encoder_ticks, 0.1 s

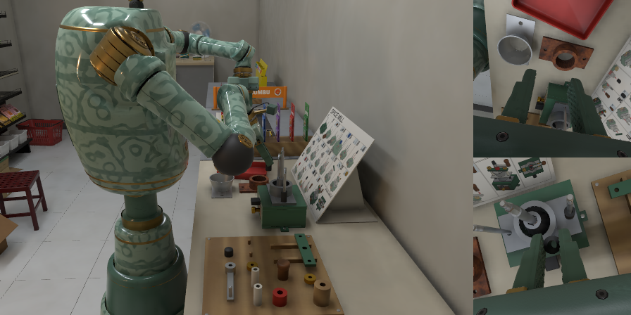R joints 51 17 -78 119 74 -138 -40, 385 -31 1019, 50 -4 -87, -7 -100 0, 16. L joints 58 83 -64 125 121 -90 -24, 332 325 1081, 0 -27 -96, 100 2 0, 36. Torso joints 453. Base. Camera 242 -1132 1431, 4 94 -34, 100 -4 0
2631,2240,1159,3406,2895,482,1590,16,2711,2993,1320,3469,3420,1029,1780,36,453,0,0,2048

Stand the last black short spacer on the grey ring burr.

2664,2136,1158,3331,2937,448,1609,0,2711,2994,1320,3468,3421,1030,1779,36,453,0,0,2048
